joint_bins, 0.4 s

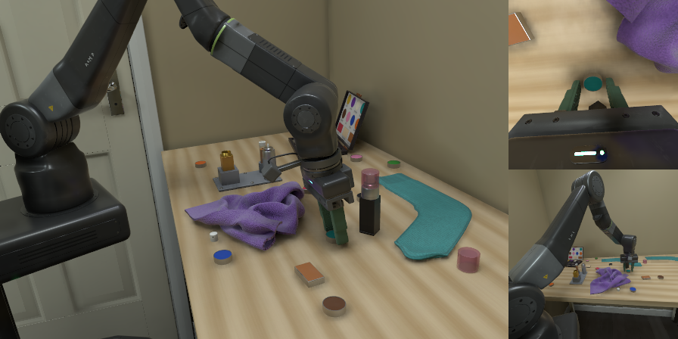R joints 51 56 69 7 47 -34, 420 -511 19, 16 -6 -99, 36 93 0, 42. Torso joints 429. Base. Camera -64 -1005 391, 52 79 -34, 82 -57 -8

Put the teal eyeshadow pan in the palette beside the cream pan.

128 128 128 128 128 128 64 128 128 128 128
